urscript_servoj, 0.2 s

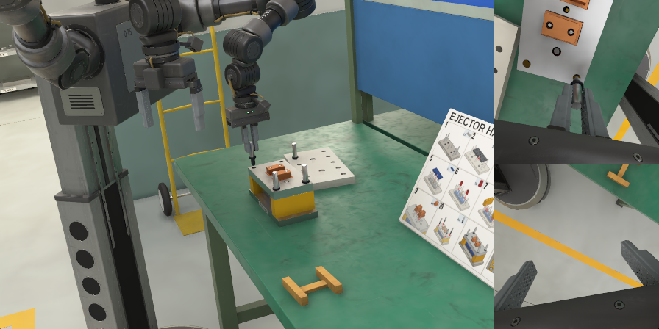R joints 150 51 -136 123 -76 31 -112, 411 -389 1221, 0 0 -100, 99 -13 0, 110. L joints 97 13 -116 135 -68 -12 -18, 340 132 975, 0 0 -100, -72 -69 0, 13. Torso joints 835. Base. Camera 1012 -1415 1568, -38 85 -36, 92 36 -11
servoj([2.6132, 0.8901, -2.3782, 2.1428, -1.3192, 0.5366, -1.9468]) # right
rq_move(0) # right
servoj([1.6873, 0.2290, -2.0188, 2.3559, -1.1881, -0.2096, -0.3190]) # left
rq_move(225) # left
set_torso([0.835])
set_base([0.000, 0.000, 0.0000])

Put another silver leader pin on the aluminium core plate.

servoj([1.6824, 0.2288, -2.0216, 2.3524, -1.1882, -0.2146, -0.3224]) # left
rq_move(237) # left
set_base([0.000, 0.000, -0.0001])
